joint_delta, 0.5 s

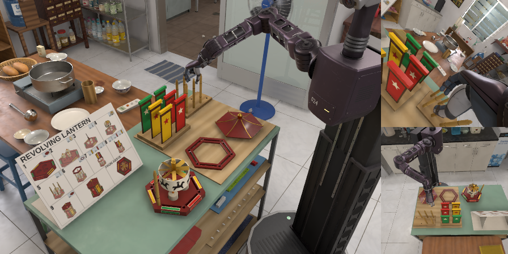R joints 67 102 -86 105 52 -54 75, 355 -555 242, 1 1 -100, 60 -80 0, 30, tips 12 18 105, 20 60 105, 5 60 105, -8 34 55, -18 33 50. Torso joints 781. Base. Camera 894 700 1049, -30 -72 -62, -92 39 0

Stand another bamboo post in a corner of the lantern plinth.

R460557441373553622471499t500500500i500500499m500500500r500500499l500499499 B500500500
